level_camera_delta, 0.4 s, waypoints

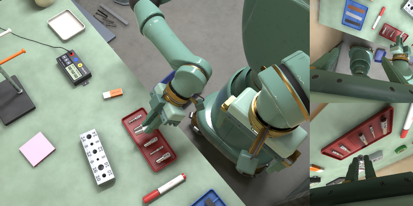R -19 765 303, -55 76 -35, 33 -19 -92, 15. L 170 515 170, 0 100 0, -69 0 72, 110. Camera 837, 0 90 44, 100 0 0

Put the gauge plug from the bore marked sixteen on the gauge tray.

R505519504512480517485 L500500500
